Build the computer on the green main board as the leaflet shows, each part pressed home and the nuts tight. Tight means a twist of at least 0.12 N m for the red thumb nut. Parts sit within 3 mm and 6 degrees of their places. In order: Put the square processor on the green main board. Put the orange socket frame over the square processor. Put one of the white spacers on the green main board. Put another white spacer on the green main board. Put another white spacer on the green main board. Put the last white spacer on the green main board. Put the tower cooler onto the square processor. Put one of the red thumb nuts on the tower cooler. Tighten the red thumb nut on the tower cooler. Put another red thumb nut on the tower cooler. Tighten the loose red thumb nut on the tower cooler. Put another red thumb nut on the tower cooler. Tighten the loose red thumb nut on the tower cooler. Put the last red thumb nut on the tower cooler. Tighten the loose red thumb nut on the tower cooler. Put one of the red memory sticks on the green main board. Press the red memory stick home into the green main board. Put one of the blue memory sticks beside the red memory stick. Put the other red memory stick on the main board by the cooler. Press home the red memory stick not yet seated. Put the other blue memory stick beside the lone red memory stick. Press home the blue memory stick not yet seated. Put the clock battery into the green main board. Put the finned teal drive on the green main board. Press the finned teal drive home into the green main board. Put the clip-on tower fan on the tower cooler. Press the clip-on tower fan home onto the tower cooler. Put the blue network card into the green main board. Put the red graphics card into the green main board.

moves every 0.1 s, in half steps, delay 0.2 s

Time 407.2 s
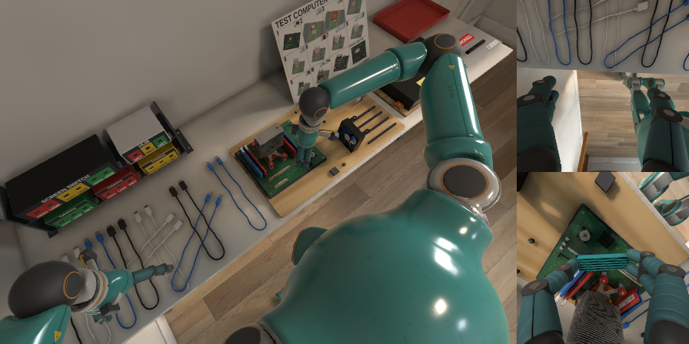C565 R529679347501600499485499401067t500457645i512541647m488541647e600610365 L428648245500600499582500558126t500575645i512426647m488426647e445568175

R496500599502422501500
R486532562502446501500
R480552528502468501500
R480544502501486498500
R485524493
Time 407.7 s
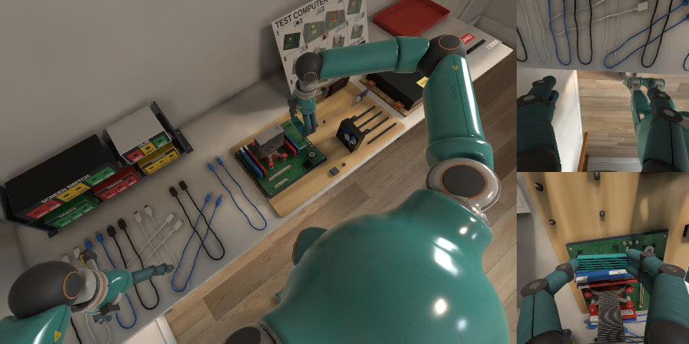C565 R527682373500600499554499416067t500457645i512541647m488541647e600613366 L428648245500600499582500558126t500575645i512426647m488426647e445568175

R493510493
hold
hold
hold
hold
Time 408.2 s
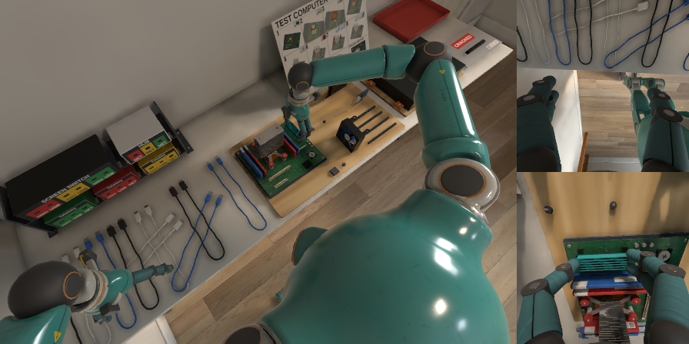C565 R524687373501600500557499418067t500457645i512541647m488541647e597615366 L428648245500600499582500558126t500575645i512426647m488426647e445568175

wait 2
R500502500e500494500
R500506500
R500510500499498502500
R500512500
R500510500
R501506498
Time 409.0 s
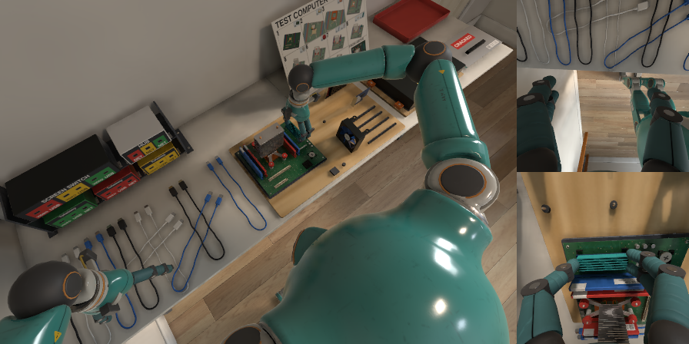C565 R524689373500600499557499418067t500457645i512541647m488541647e597615366 L428648245500600499582500558126t500575645i512426647m488426647e445568175

R501506498
R500508500
R500508500
R500506500
R500504500
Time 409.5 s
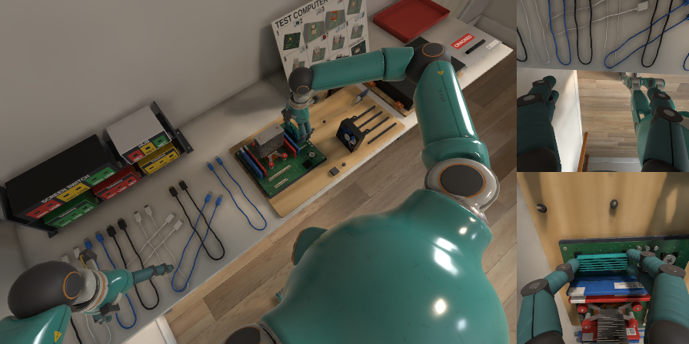C565 R524691373500600499557499418067t500457645i512541647m488541647e597616366 L428648245500600499582500558126t500575645i512426647m488426647e445568175

hold
hold
Rt500509499i500492499m500492499
Rt500502500i500498500m500498500
Rt500499500i500501500m500501500
Rt500498500i500503500m500503500
Rt500497500i500504500m500504500
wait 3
R500498500i500501500
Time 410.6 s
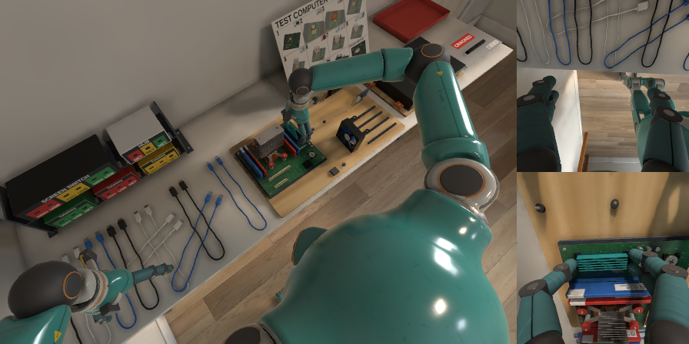C565 R524691373500600499557499418075t500453645i512545647m488545647e597617366 L428648245500600499582500558126t500575645i512426647m488426647e445568175

R500486500
R500476500
R500474500
R502476497498500499500
R508482488492500495500
R516490475483500489500
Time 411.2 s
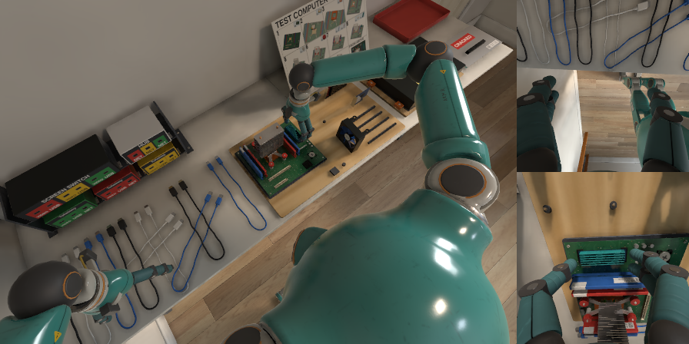C565 R524686372500600499557499418076t500453645i512546647m488545647e598614366 L428648245500600499582500558126t500575645i512426647m488426647e445568175

R527496458481500485500
R532500454484500488500
R521506471490500494500
R508510491
R500508500
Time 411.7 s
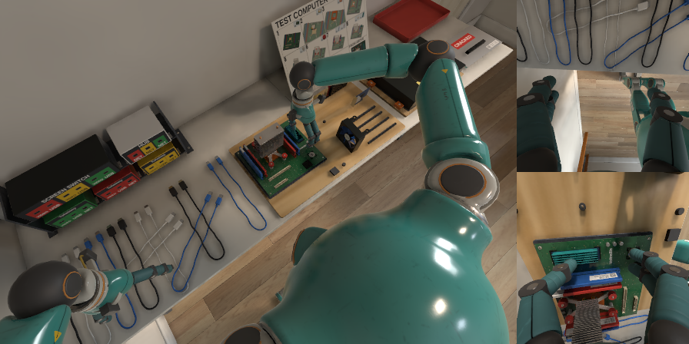C565 R531685363509599486556483419076t500453645i512546647m488545647e599615366 L428648245500600499582500558126t500575645i512426647m488426647e445568175

R499508502
R500514500e497498501
R500520500
R501524498
R502528497
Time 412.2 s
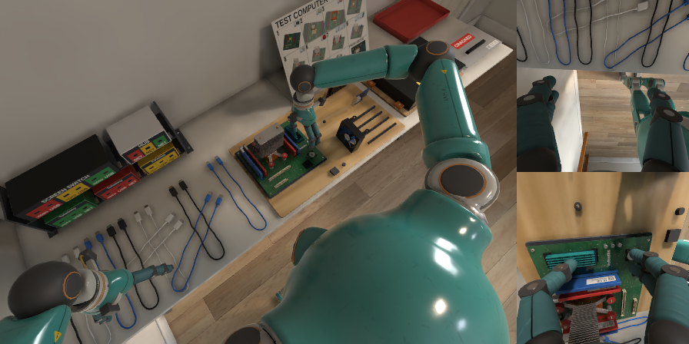C565 R530687364509599486556484419074t500454645i512546647m488545647e598614366 L428648245500600499582500558126t500575645i512426647m488426647e445568175

R502528497
hold
Rt500495502
hold
Rt500494502
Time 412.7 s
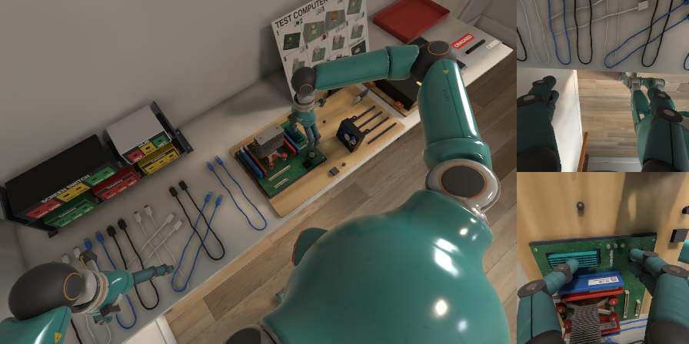C565 R530688364507599489556487418072t500456644i512546647m488545647e599615366 L428648245500600499582500558126t500575645i512426647m488426647e445568176

Rt500493502
R505526496
R505532496t500492502
R502534497
Rt500491502
R503534495t500490501
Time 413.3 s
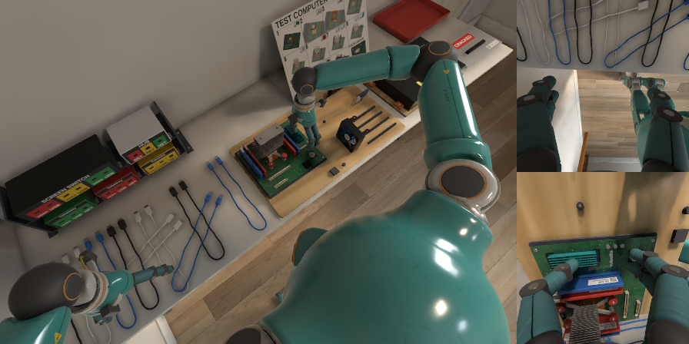C565 R530688364506599490556488418072t500456645i512546647m488545647e599615366 L428648244500600499582500558126t500575645i512426647m488426647e445568175

Rt500489501
hold
Rt500488501
hold
R502528497t500487501
R504506498
R506482499t500487500
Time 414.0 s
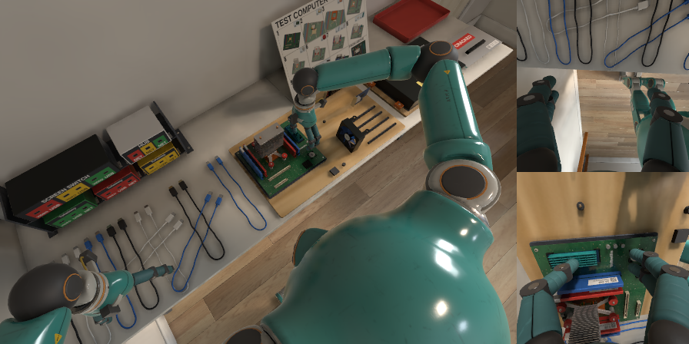C565 R530688364506599490556489418073t500456645i512546647m488545647e600615366 L428648244500600499582500558126t500575645i512426647m488426647e445568175

R509460508
R515442510495504497500t500494499i500508500m500508500
R518440505498514499500t500495500i500513500m500513500
R519448500501530498500t500498500
R523466501501558498500e538474489
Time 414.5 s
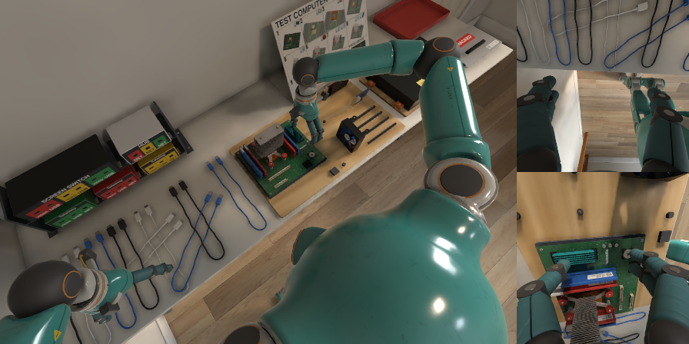C565 R533678365509599486554483418091t500442646i512549647m488549647e602610365 L428648245500600499582500558126t500575645i512426647m488426647e446568175

R532484499503580499500e550478484
R539490499504590500500e558480480
R539492499506592499500e557478477
R537492497504592498500
R536490499504592500500
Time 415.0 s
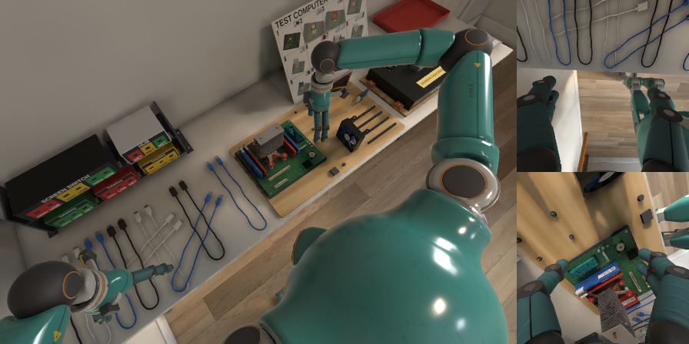C565 R541671365500599486494486401100t500441646i512558647m488558647e616604360 L428648245500600499582500558126t500575645i512426647m488426647e446568175

R539492499504592500500
R539490499504592498500
R537490497502592497500
R536490499500592496500
R536492499499592497500
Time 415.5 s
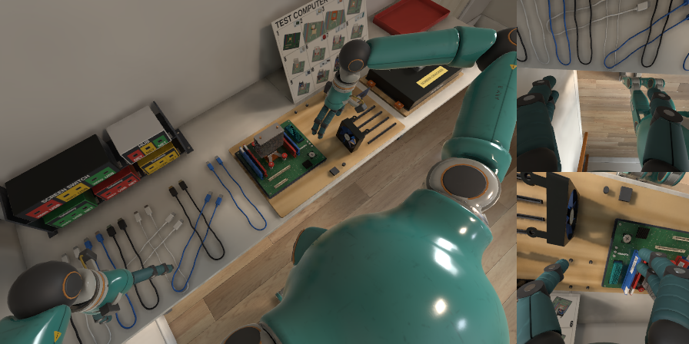C565 R551668364493600494421491440101t500441646i512558647m488558647e629600353 L428648245500600499582500558126t500575645i512426647m488426647e445568175

R537492497498592496500
R537490497496592495500
R536490499497592493500
R536490499499592494500
R536490499499592494500
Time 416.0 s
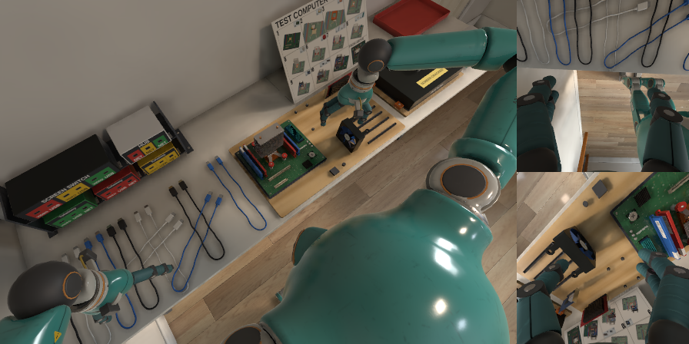C565 R561665364494600499402494521101t500441646i512558647m488558647e637597347 L428648245500600499582500558126t500575645i512426647m488426647e445568175

R536490499498592496500
R532496499498582496500
R521510501498552496500
R509518501499522497500
hold
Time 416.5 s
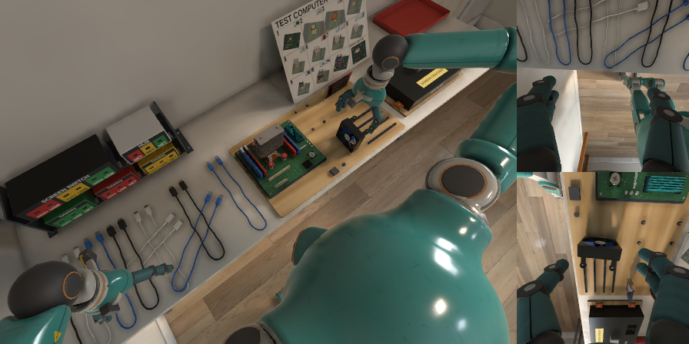C565 R570663364499600500446499584101t500441646i512558647m488558647e642596342 L428648245500600499582500558126t500575645i512426647m488426647e445568175

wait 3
R500502500
hold
hold
R498526499
R497552498498502499500
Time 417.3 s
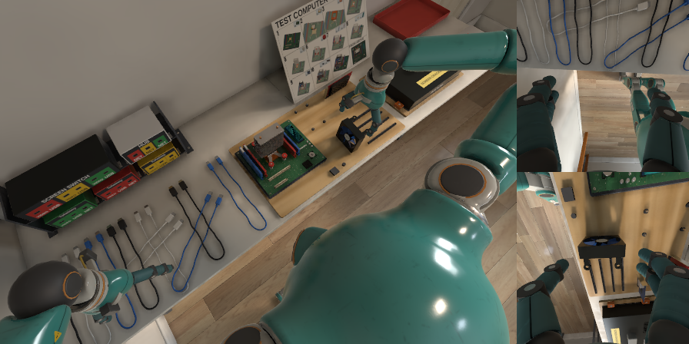C565 R570665364500600500450500587101t500441646i512558647m488558647e641596342 L428648245500600499582500558126t500575645i512426647m488426647e445568175

R497564498
R498560499
R500542500
R500520500e496498502
hold
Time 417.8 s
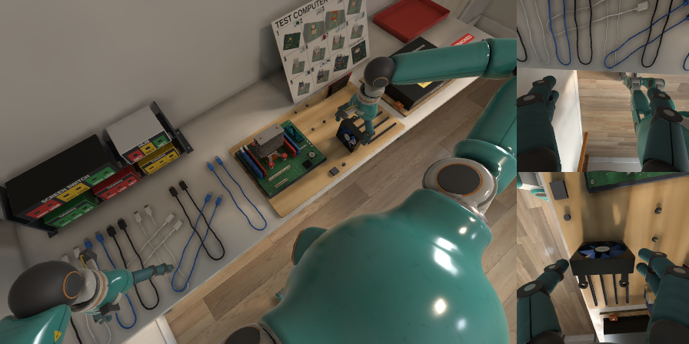C565 R570679364500600499451501587101t500441646i512558647m488558647e639600345 L428648245500600499582500558126t500575645i512426647m488426647e445568175

R500500500
hold
Rt500505500i500497500m500496500
Rt500506500i500496500
Ri500496500m500495500
Ri500496500m500495500
